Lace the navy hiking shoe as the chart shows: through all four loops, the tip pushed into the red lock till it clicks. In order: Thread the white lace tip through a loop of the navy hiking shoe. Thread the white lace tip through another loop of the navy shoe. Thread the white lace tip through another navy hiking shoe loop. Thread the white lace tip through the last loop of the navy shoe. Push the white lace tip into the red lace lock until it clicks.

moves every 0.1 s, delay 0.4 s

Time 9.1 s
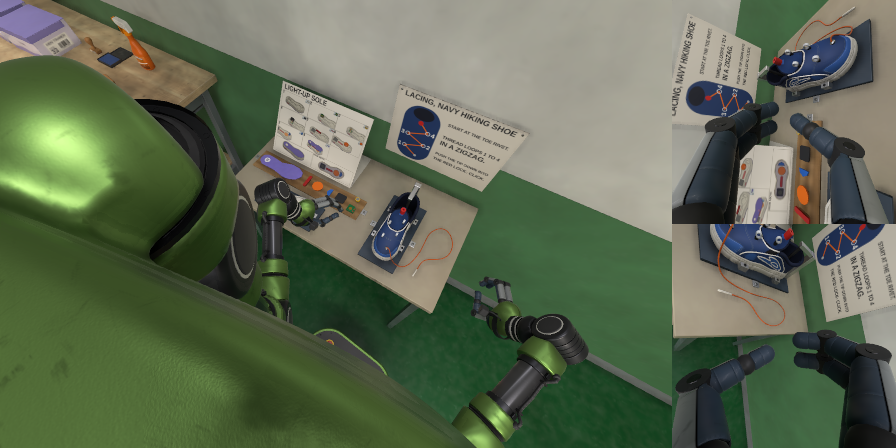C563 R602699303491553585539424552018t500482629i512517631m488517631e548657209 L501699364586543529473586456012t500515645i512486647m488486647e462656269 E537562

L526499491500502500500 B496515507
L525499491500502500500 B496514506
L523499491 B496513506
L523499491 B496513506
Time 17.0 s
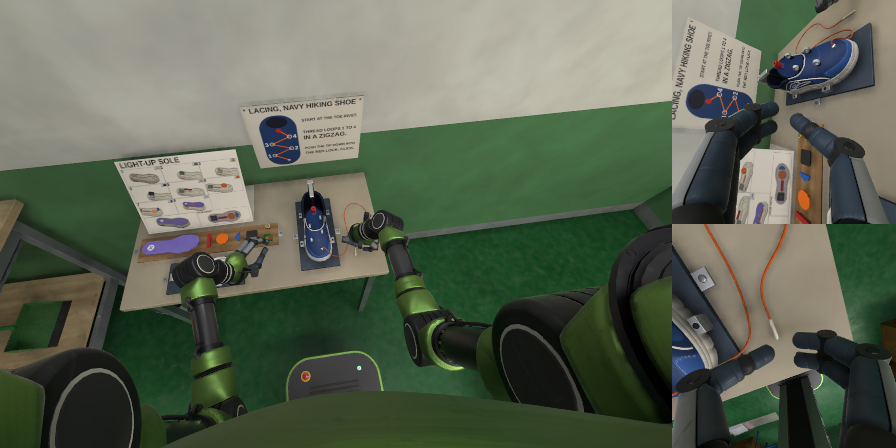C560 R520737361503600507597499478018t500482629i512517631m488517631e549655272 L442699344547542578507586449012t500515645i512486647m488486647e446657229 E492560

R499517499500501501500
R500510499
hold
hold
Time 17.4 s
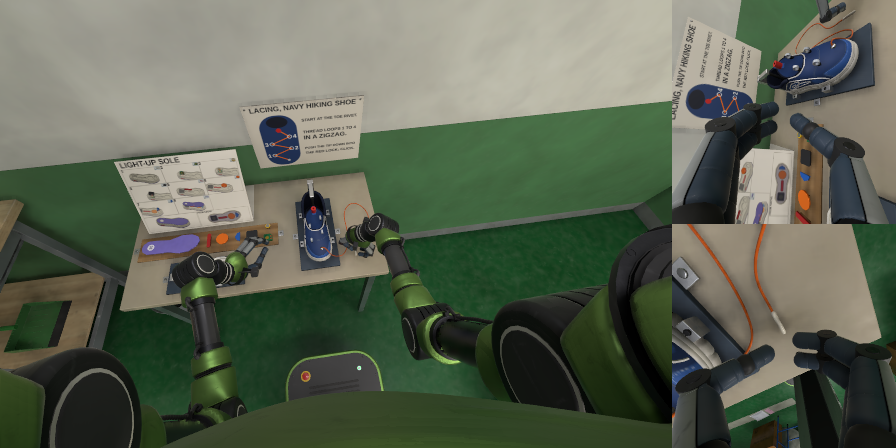C560 R518744359500600500595499468018t500482629i512517631m488517631e548655275 L442699344547542578507586449012t500515645i512486647m488486647e446657229 E492560

hold
hold
hold
R501501500
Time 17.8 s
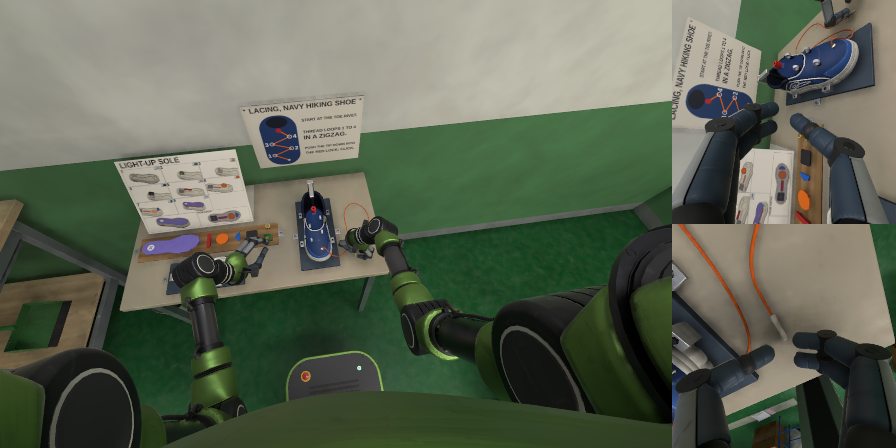C560 R518747359500600500595500468018t500482629i512517631m488517631e548654276 L442699344547542578507586449012t500515645i512486647m488486647e446657229 E492560

R501503500
R501504501
R501505501500499500500
R501506501
R501506500
R500506500
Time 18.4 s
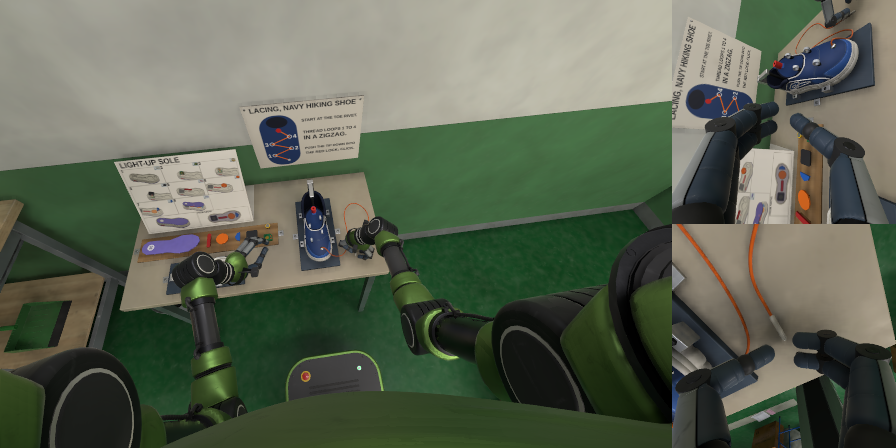C560 R518748360500600500595500468018t500482629i512517631m488517631e548654277 L442699344547542578507586449012t500515645i512486647m488486647e446657229 E492560

R500506500
R500506500
R500506499
R500506499
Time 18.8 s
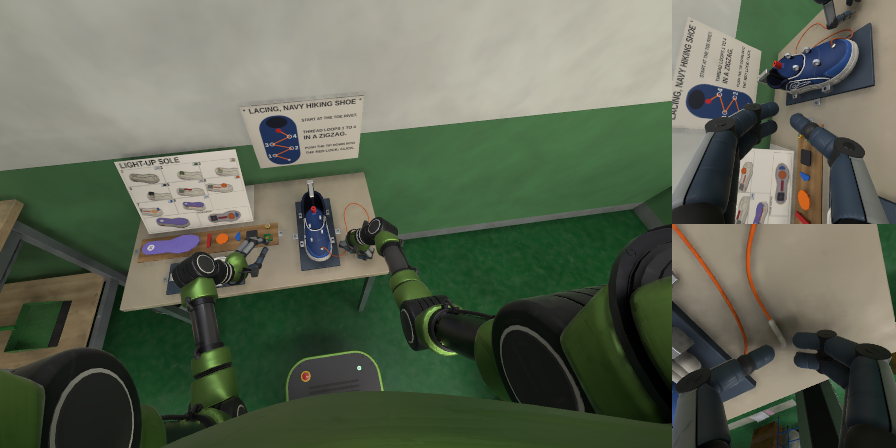C560 R518750360500600500595500469018t500482629i512517631m488517631e548654279 L442699344547542578507586449012t500515645i512486647m488486647e446657229 E492560

R500504499
R500499499
hold
R501499499
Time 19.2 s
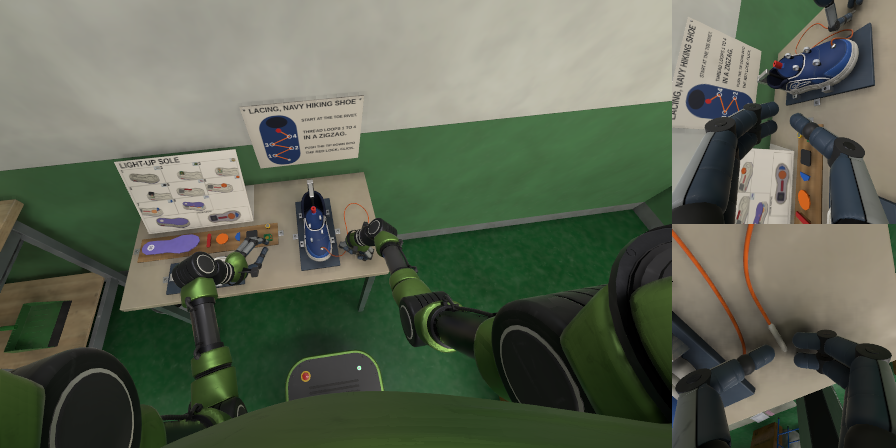C560 R518752360500600500595500469018t500482629i512517631m488517631e548653281 L442699344547542578507586449012t500515645i512486647m488486647e446657229 E492560

Rt500499501
hold
Rt500499501
Rt500502501i500498500m500498500
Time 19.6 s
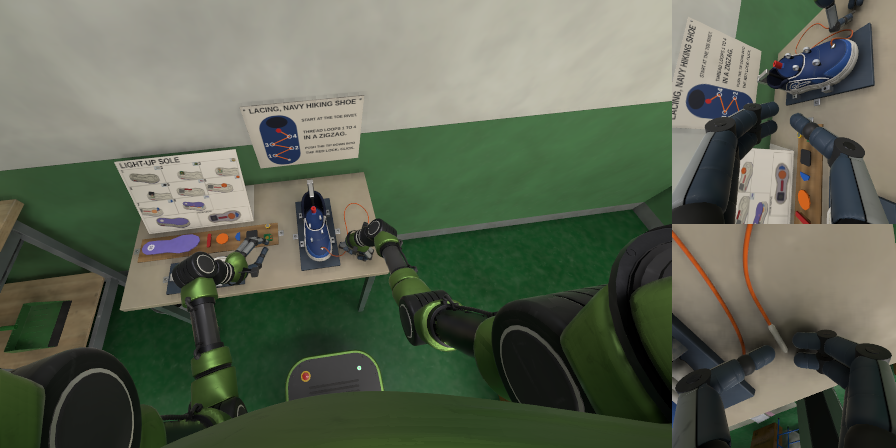C560 R518752360500600500595500469017t500482629i512517631m488517631e548653281 L442699344547542578507586449012t500515645i512486647m488486647e446657229 E492560

Rt500505500i500495500m500495500
hold
Rt500505500i500495500m500495500
Rt500505500i500495500m500495500
Rt500504500i500495500m500495500
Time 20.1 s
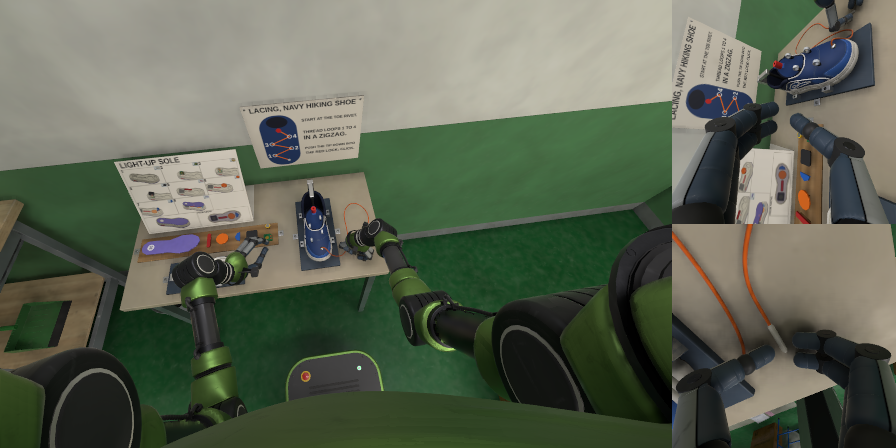C560 R518752360500600500595500469014t500484630i512515631m488515631e548653281 L442699344547542578507586449012t500515645i512486647m488486647e446657229 E492560

Rt500505500i500495500m500495500
Rt500504500i500495500m500495500
Rt500501499i500499499m500499499
R500500499t500502498i500498498m500498498
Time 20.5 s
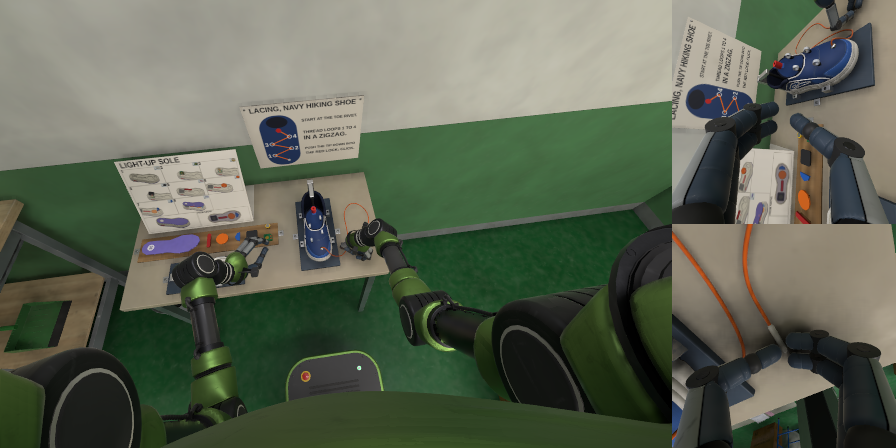C560 R518752360500600500595500469001t500491629i512508631m488508631e548653281 L442699344547542578507586449012t500515645i512486647m488486647e446657229 E492560

Rt500502498i500497497
R500500499i500497498m500498499
R500501499
hold
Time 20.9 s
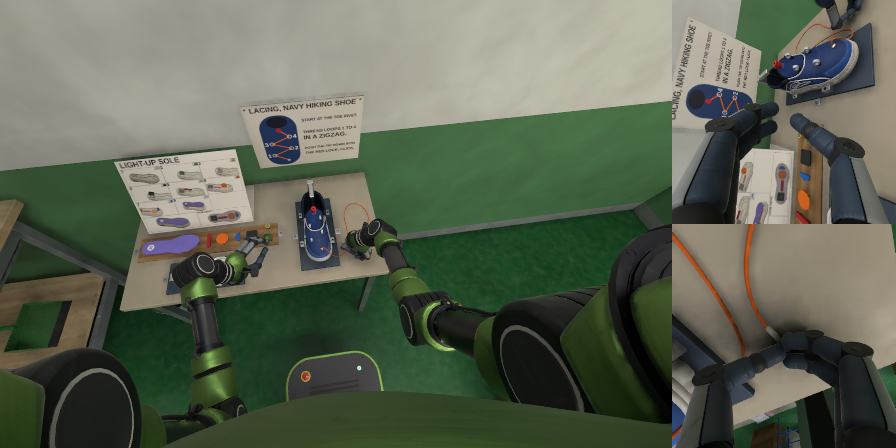C560 R518752360500600500595500469000t500493628i512507631m488505630e548653281 L442699344547542578507586449012t500515645i512486647m488486647e446657229 E492560

Rt500501500
hold
hold
hold
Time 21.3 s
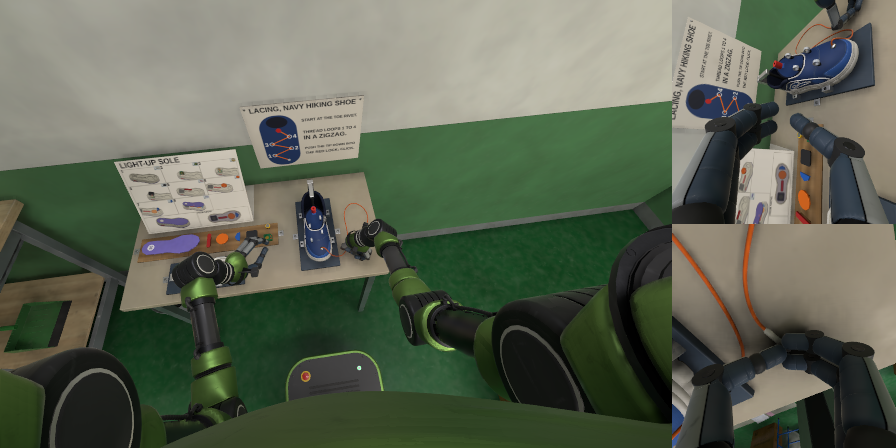C560 R518753360500600500595500469000t500494627i512506630m488504629e548653281 L442699344547542578507586449012t500515645i512486647m488486647e446657229 E492560

R500499499
R500497499
R500494499
R501489499i500497498
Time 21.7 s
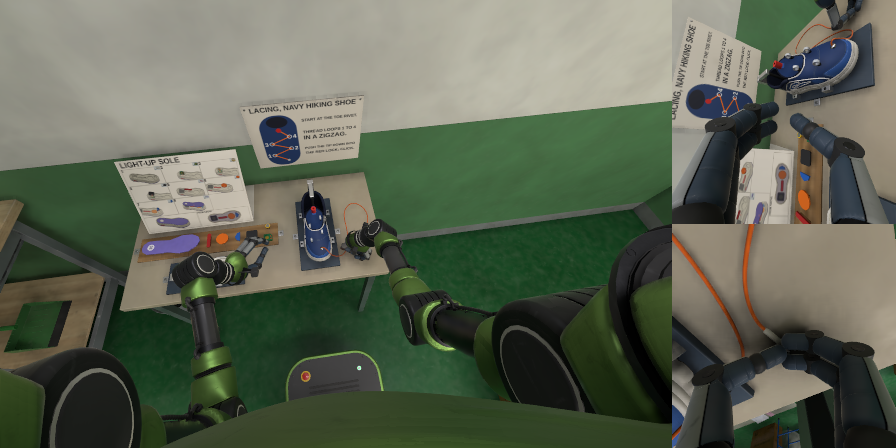C560 R518753360500600500595500469000t500494628i512506630m488504629e547653281 L442699344547542578507586449012t500515645i512486647m488486647e446657229 E492560

R501484499
R501480499i500496498
R500477499501498499500 L502500499
R499477500502496498500 L504502500500499498500
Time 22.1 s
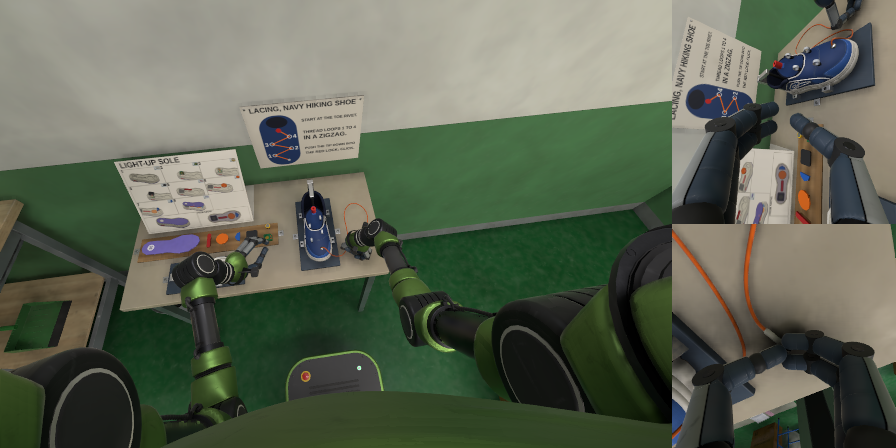C560 R518751360500600500595500469000t500494628i512506630m488504629e548653280 L442699344547542578507586449012t500515645i512486647m488486647e446657229 E492560

R499481500504491497500 L508504501501498496500
R498484501506487496500 L512507502501498494500
R498488500508483494500 L515509502501497493500
R497489500510481494500 L517510503501497493500
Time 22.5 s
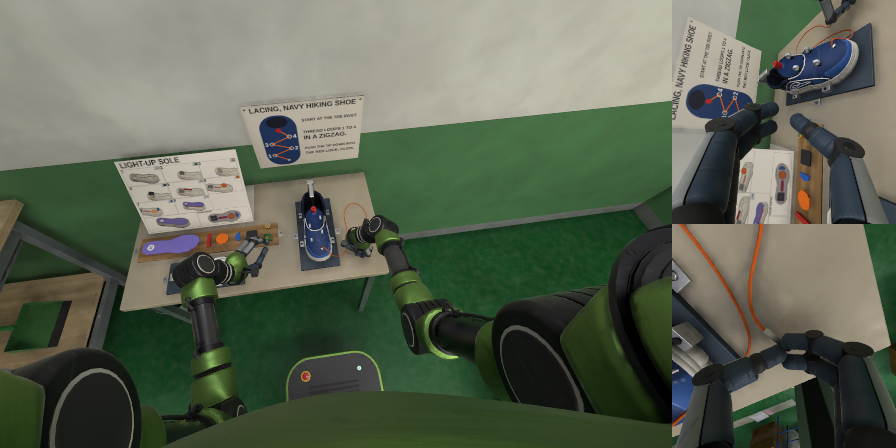C560 R518744360501600501596500470000t500494628i512506631m488504629e548655276 L442700344547542578508586449012t500515645i512486647m488486647e446657229 E492560

R497490500510480494500 L518510503501497492500
R496489501510479494500 L519511503502497492500
R495489501510479494500 L519511502502497492500
R495489500510479494500 L519511502502497492500
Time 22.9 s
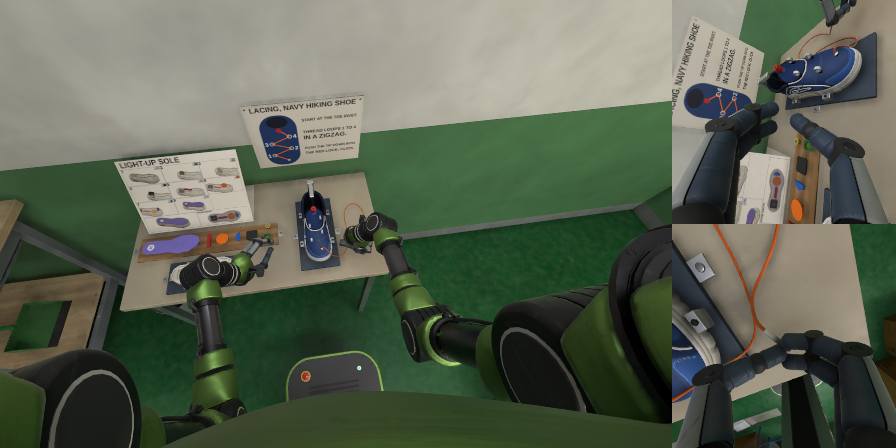C560 R518739361506599510599496487000t500494628i512506631m488504629e548655272 L447702345547538580516585450012t500515645i512486647m488486647e446657228 E492560

R494489500510479494500 L519511503501497492500
R493488499510480494500 L519511503501496491500
R492488499510480494500 L519511503501496491500
R492487499509479494500 L518511503501496491500
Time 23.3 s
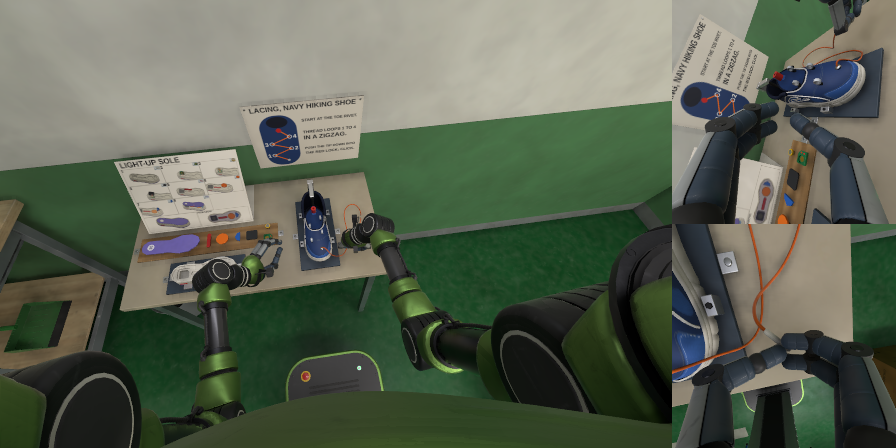C560 R516735362508596526598488514000t500494628i512506631m488504629e548656269 L454707347548531582527584453012t500515645i512486647m488486647e446657228 E492560

R491486499509479494500 L519511503502497492500
R491486498509479494500 L519511503502497492500
R490486497509479495500 L519511503502497492500
R490486496509478495500 L519511504501497492500
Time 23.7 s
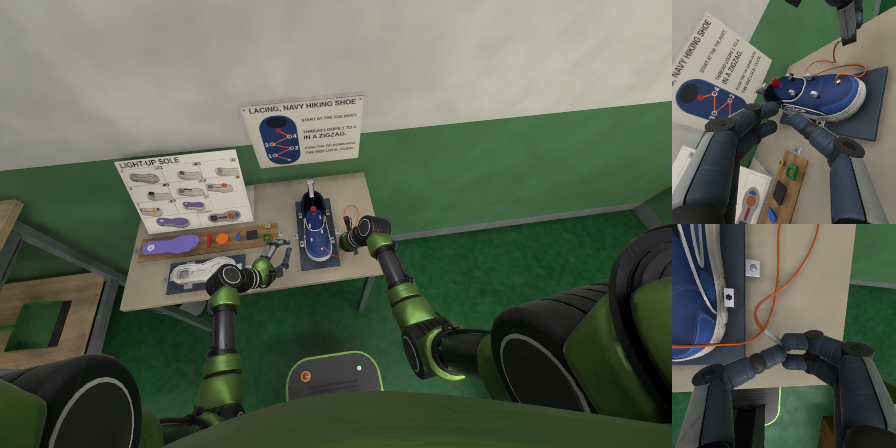C560 R514732362508592537592479533000t500494628i512506631m488504629e548656266 L459710348547526584536582455012t500515645i512486647m488486647e445657228 E492560

R490485495509479495500 L519511504501496491500
R489485495509479494500 L519511504501496491500
R487486493508479495500 L520511503501497492500
R483486493508481495500 L521510503501497493500
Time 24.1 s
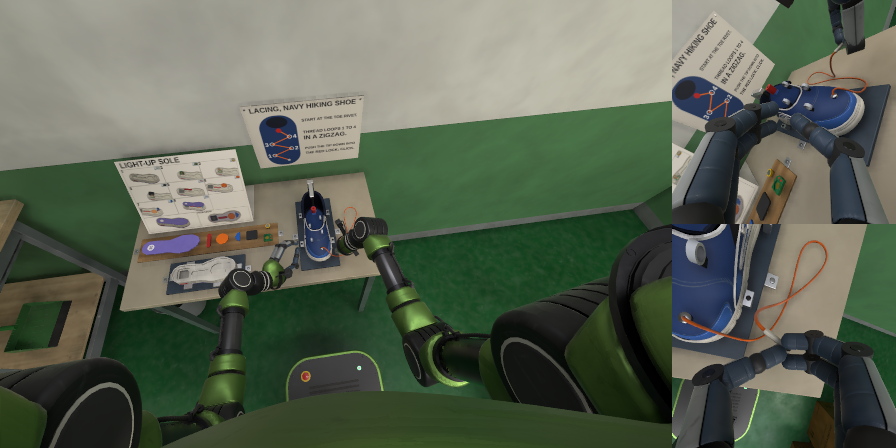C560 R510727362503588548580469552000t500494628i512506631m488504629e549657263 L466714350546519587546578458012t500515645i512486647m488486647e444657229 E492560

R476489493506485497500 L523508503501498494500
R469492492504490498500 L523505503501498496500
R469496493502494499500t500501501i500496497 L521503502
R474498495 L516501501
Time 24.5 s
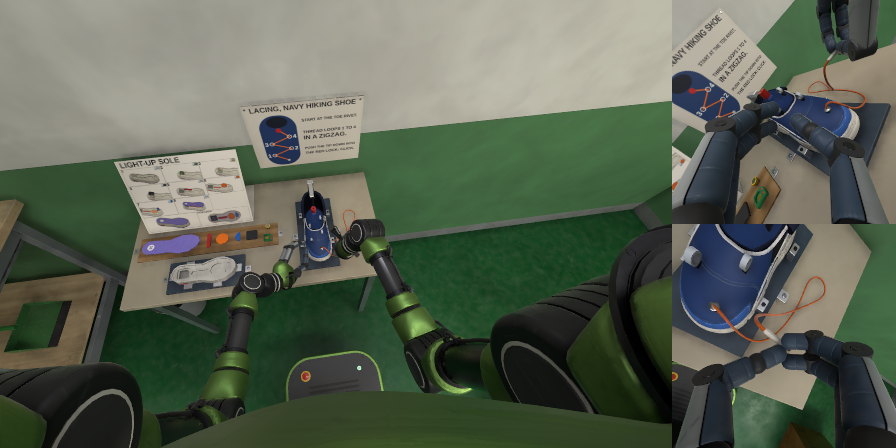C560 R506722360495582557563458566000t500494628i512506631m488504629e550657260 L473718351544514589555574461012t500515645i512486647m488486647e443657232 E492560

R484499497 L510500500
R492499498
hold
hold
